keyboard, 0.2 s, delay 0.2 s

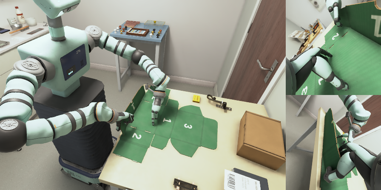R -75 645 541, 18 98 -4, 78 -12 61, 29, tips 13 11 91, 13 68 91, 5 37 63. L 70 667 624, 0 100 -1, 19 1 98, 63, tips 13 13 101, 13 -89 103, 5 -37 63. Base. Camera 677, 1 63 77, 100 -1 0

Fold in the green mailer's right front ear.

R> d18 r6 w18 i2 q4 j2 x1 L> x15
